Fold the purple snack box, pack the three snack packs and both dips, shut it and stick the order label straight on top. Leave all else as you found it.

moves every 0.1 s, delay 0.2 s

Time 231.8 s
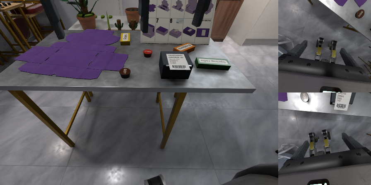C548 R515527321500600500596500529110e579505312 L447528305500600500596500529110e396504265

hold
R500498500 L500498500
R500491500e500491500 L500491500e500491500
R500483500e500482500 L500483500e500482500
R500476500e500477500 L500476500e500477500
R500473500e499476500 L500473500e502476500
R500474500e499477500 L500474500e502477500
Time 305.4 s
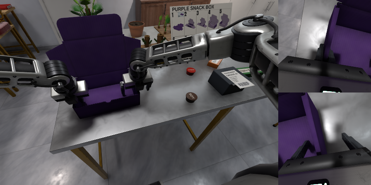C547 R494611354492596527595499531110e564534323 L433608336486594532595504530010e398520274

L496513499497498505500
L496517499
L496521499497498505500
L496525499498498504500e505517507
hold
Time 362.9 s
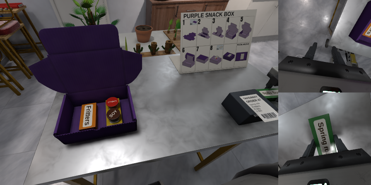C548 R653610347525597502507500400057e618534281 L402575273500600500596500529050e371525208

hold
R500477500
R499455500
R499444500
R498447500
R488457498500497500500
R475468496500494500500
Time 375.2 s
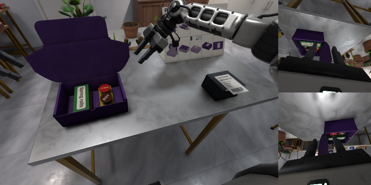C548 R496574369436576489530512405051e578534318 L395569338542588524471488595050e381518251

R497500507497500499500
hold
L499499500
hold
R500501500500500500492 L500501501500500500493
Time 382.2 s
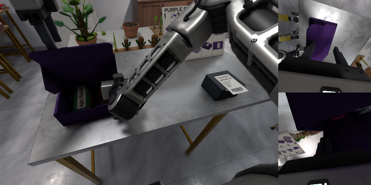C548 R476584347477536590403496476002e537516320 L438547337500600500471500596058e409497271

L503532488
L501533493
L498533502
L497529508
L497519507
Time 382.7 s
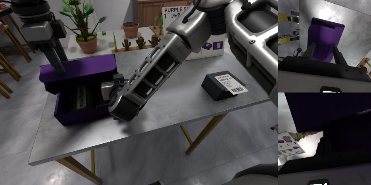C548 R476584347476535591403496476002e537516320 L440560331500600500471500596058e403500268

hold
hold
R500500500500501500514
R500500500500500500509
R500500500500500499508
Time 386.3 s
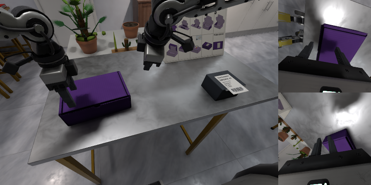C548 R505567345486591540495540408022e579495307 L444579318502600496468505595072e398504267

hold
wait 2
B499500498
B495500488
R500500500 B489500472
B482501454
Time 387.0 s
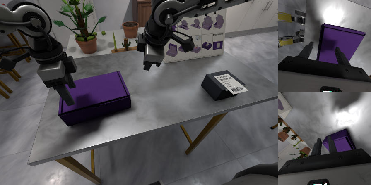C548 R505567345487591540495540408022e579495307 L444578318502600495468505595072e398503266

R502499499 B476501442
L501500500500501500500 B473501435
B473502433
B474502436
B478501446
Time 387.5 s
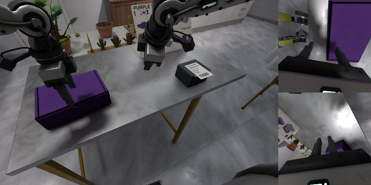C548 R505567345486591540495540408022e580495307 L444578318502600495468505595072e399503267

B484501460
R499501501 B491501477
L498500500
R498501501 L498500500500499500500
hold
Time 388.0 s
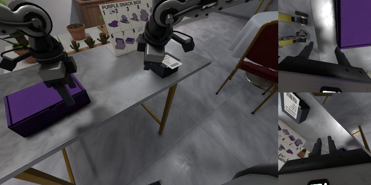C547 R505567345486591540495540408022e579495307 L444578318502600495469505595072e399503267

hold
hold
hold
R499500502500500501500
R497500506501499503500
R495500513503498506500
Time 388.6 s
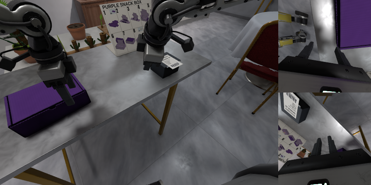C548 R505567345486591540495540408022e579495307 L444578318502600495468505595072e399503267

R494499520504496509500
R493498527506495511500
R494497533508495514500e514514500
R497496539511494515500e516516499
R502495543513493515500e520520498
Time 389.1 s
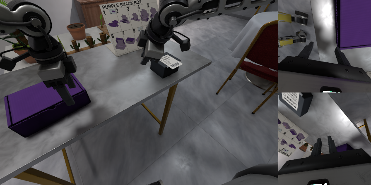C548 R502567355471584545494545411022e583500308 L444578318502600495468505595072e399503267

R509495545516492515500e522524497
R517494545519492514500e524525494
R526496542521492512500e524526492
R534498537522492509500
R541502530522491506500
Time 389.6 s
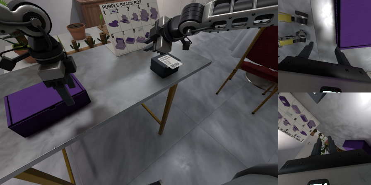C548 R506564378444558559490566426022e593511307 L444578318502600495468505595072e399503267

R546505522523491503500
R548509513523491501500
R550513503521491499500e521523482
R549516495519491496500e520521480
R546518488517491495500
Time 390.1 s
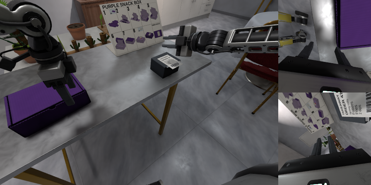C548 R529567390430528566495590457022e605523300 L444578318502600495468505595072e398503267

R542519483514491495500
R538519480511491494500
R532518479509492494500
R526515481507493496500
R520512484505495497500
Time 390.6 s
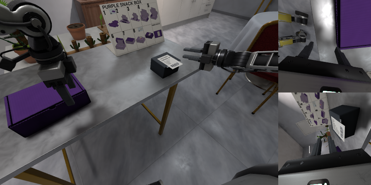C548 R552576382422518560509598482022e614531290 L444578318502600495468505595072e399503267

R513508489503496498500
R507504494
hold
R500500500500500499500
hold
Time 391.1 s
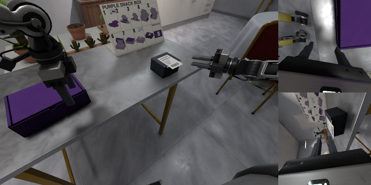C548 R560581376419517555514599490022e616533285 L444578318502600495468505595072e399503267

hold
R493515506500500500506
R486528511500500500508
R482530513
R484521512
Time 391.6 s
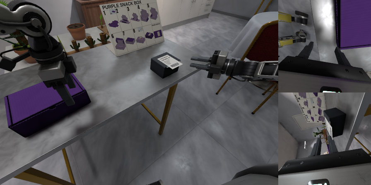C547 R558585377419518555515598490030e615534287 L444578318502600495468505595072e399503267

R485511511
R485505510
R484502511
R486501510500500500500
R491501506
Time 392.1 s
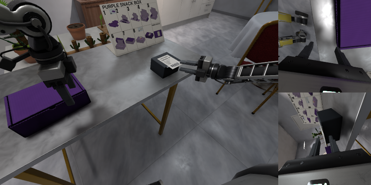C548 R550593383419518555515598490030e607538298 L444578318502600495468505595072e399503267

hold
hold
R501500500500500500485
R500500500
hold
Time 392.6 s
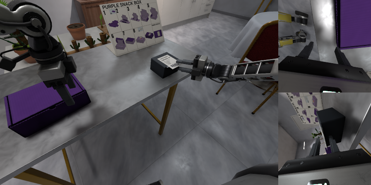C548 R546593385419518555515598490030e605538301 L444578318502600495468505595072e399503267

hold
R500500500500500500485
hold
hold
hold
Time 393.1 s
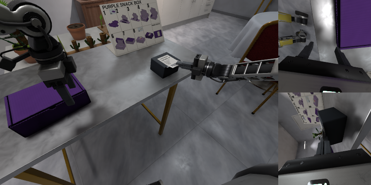C547 R546592386418516555513599491000e605538301 L444578318502600495468505595072e399503267

R501497499
R502489498500500498500
R504479495
R506474493
R506471492
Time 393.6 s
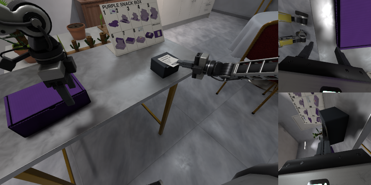C548 R546590385418517555513599490000e606537299 L444578318502600495468505595072e399503267

R506472491
R504481494
hold
hold
hold
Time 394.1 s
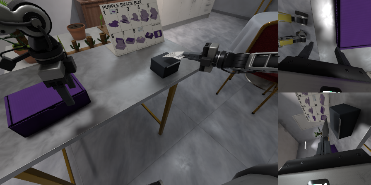C547 R549577381419517556514598490000e613532291 L444578318502600495468505595072e399503267

hold
hold
hold
R499500500
hold
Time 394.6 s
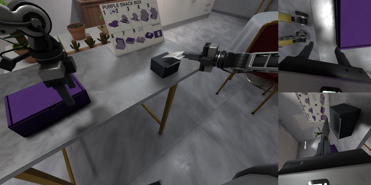C548 R549577381419517555514598490000e613532291 L444578318502600495468505595072e399503267

hold
hold
R490485496504503505500 L484497510501513501493
R481470493508505510500 L468494521502526502486
R477463491509506512500 L461493525502532502500
R477464491509507511500 L462493525502532503493
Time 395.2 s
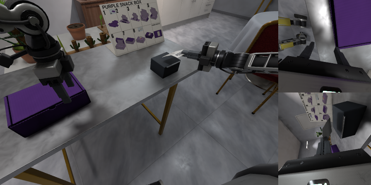C548 R547575381419514557511599492000e613532290 L441577319501600496474504597067e398504266

R476470490508507510500 L463493525502532503500
R473476488507508508500 L462493526503532503492
R470485486504509504500 L462494525503532503500
R469493485501510501500e495500507 L464494524502531503493e501505503
R469501484498510498500 L466493524502530502500e503504504
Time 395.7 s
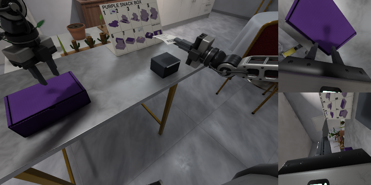C548 R533557375428489568492599508000e616535287 L419573334495600502537500593043e395509266

R470507485495509496500 L467493524503529502500
R469514484491509493500 L476496516502521502500
R468519482487509491500 L490498507
R464523481487506490500 L499499502500503501500
R460520481490503491500e467491535 Le500500500
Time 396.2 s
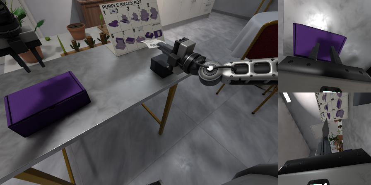C548 R518558367439497579497600502000e611535293 L404570344494600508574499568036e396512269

R453515482494498494500
R447511482497494497500
R444509482498492499500
R442508482499491500500
R442507482500491501500
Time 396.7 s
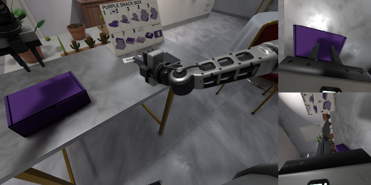C548 R495568357441517579511599487000e594532310 L403570344493599508575500566036e396512269

R442507481500491501500e450501520
R443507481500491500500e447494517
R443507482500491500500e446496512
R443507482500491500500e450503507 Le500499500
R443509481500490500500
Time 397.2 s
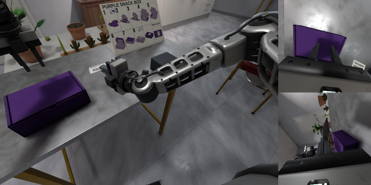C548 R464572347429517568512599488000e568533322 L403570344493599508575500566036e396512269

R443508481500490500500e449499500
R443508481500490500500e448497496 Le499502500
R443507481500491500500e451504492 L499500500
R444507481499491500500e457509490
R460506486499493499500e471508492
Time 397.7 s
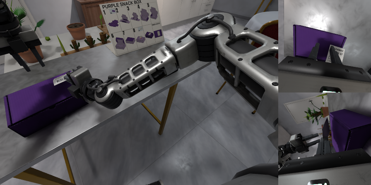C548 R430576336417517554514599491000e540534322 L403570344493599508575500566036e396513269

R483503494e488504496 Le501500499
Re500500500
hold
R501502501500500500500
hold
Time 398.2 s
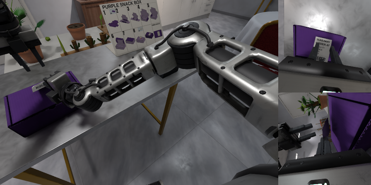C547 R416577331414518547515598492000e527536319 L403570344493599508575500566036e396512269

hold
R501507501 L501507499
R502515501500501500500 L501516499
R502519500500502500500 L501521499
R502516498 L502521499
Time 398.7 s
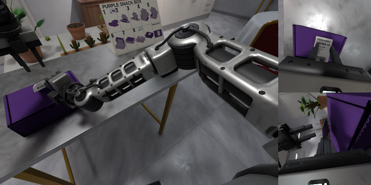C547 R417579332414517548515598492000e527537319 L404571344493599508575500566036e396512269

R502514498 L502522498
R502513499 L502522499
R501510499 L501523499e499505501
L500524500e500506502
L500522500e500508502
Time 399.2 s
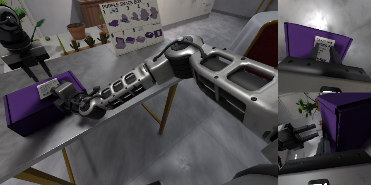C548 R418587331415517549515598492000e527543318 L404582344493599508575500566036e395517269

R500501500 L500518500e499509500
L500509500
hold
L500505500
hold
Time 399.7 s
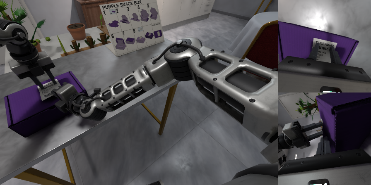C547 R418588331415517549515599491000e527545318 L404591344493599508575500566036e395521270

R500500500500500500514
R500499500500500500508
R500498500
R500497500500500499508
R500496501
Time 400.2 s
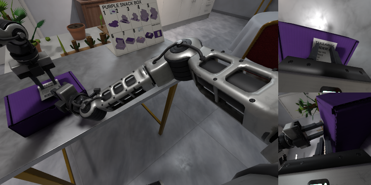C547 R418588331414517549515599491006e527545318 L404591344493599508575500566036e395521270

R507497497
R516498492
R522499490
R524498491
R528496499
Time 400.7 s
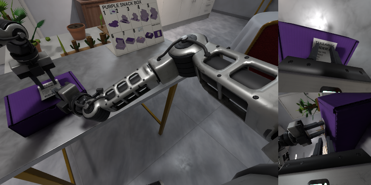C547 R422586329415518549515598491014e529543319 L404591344493599508575500566036e395521270

R533493509
R536491517 L503499497
R537491518 L506492493
R527493512 L511491486
R512496505 L516496481
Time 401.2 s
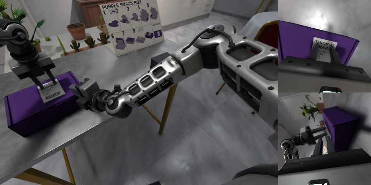C548 R439583331415518549515598491014e544539323 L405591343493599507575500566036e395521270

L514506484
L506512492
L502511497
hold
L503500496
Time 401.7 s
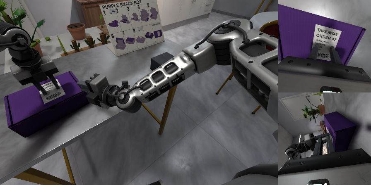C548 R444582334415518549515598491014e552536323 L411591336493599508575500566036e391518266

L507492492
L511491487
L515496482
L513507484
L507512492
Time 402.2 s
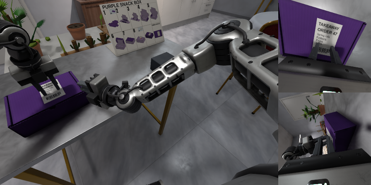C548 R444582334415518549515598491014e552537323 L414589332493599508575500566036e390517264

L502511498
hold
hold
hold
hold
hold
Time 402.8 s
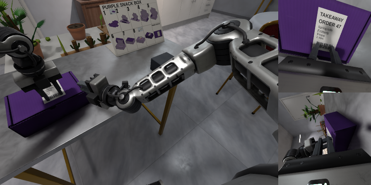C547 R444582334415518549515598491014e552537323 L417592329493599508575500566036e389517263

R499501501
hold
R500501501
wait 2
R511493504500500500512 L500490500
R523486507500500500523 L500475499500501500503e500485494
R529482508 L497464494
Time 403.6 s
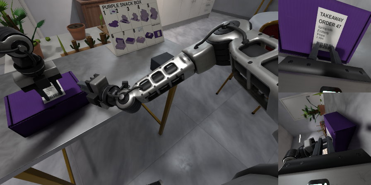C547 R445582334415518549515598491014e552537323 L417592329493599508575500566036e389517263

R528482507500500500512 L493465485500500500510
R527482509 L488469476
R528482509500500500511 L485472468500500500507
R528482508 L483473464
R526484507 L482473463500500500507
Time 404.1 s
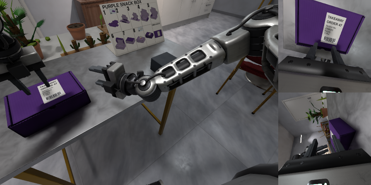C548 R460572338415518549515598491060e567529321 L413575321493599508576500565053e386510255

R516491505 L482473463
R506497502 L484474465
L490484478
L496495492
hold
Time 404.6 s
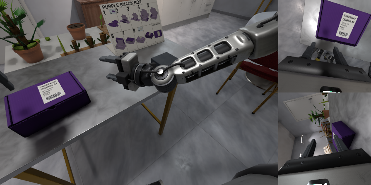C547 R468567341415518549515598491060e580525317 L405561303493599509576499565060e377509234

hold
hold
hold
L500500500
hold
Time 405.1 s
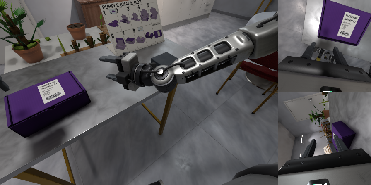C548 R468567341415518549515598491060e580525317 L404561302493599508576500565060e376509232

hold
hold
hold
hold
hold
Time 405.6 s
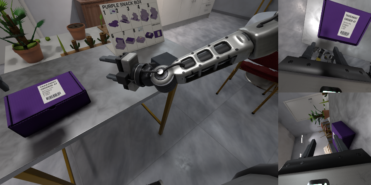C548 R468567341415518549515598491060e580525317 L404561302493599508576500565060e376509232

done
